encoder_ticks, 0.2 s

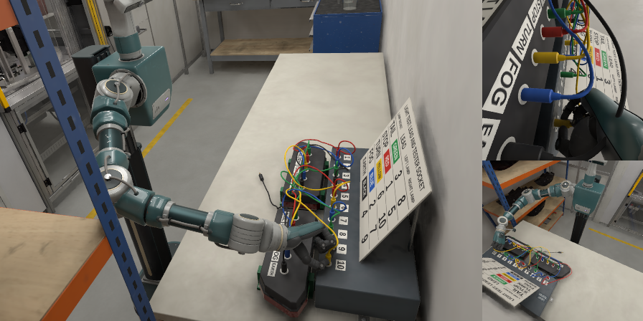R joints 59 62 -68 66 136 -24 -120, 710 -414 96, 75 -22 -62, 40 90 16, 1, tips 15 35 106, 19 57 107, 7 44 65, -10 42 58, -22 42 51. Torso joints 714. Base. Camera 731 -1021 788, -28 79 -55, 96 27 -10
2714,2754,1280,2796,3591,1775,683,1,15,35,106,19,57,107,7,44,65,-10,42,58,-22,42,51,714,0,0,2048

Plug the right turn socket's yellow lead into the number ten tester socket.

2714,2756,1278,2799,3588,1778,686,10,18,28,107,17,66,107,6,43,74,-10,41,63,-21,40,55,714,0,0,2048
